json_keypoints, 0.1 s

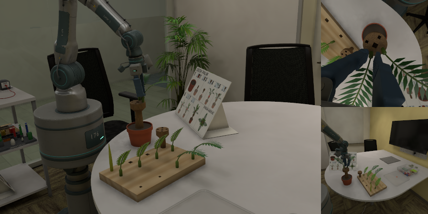R 419 46 242, 6 7 -100, -38 93 4, 17. Base. Camera 1189 -1202 652, -45 84 -31, 89 46 -5
{"arm": {"points": [411.7, 38.0, 361.9, 426.3, 29.3, 241.7, 412.5, 63.3, 243.2]}, "base": [0.0, 0.0, 0.000]}

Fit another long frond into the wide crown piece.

{"arm": {"points": [411.3, 35.1, 396.5, 425.9, 26.3, 276.3, 412.3, 60.3, 277.7]}, "base": [0.3, 0.0, 0.000]}
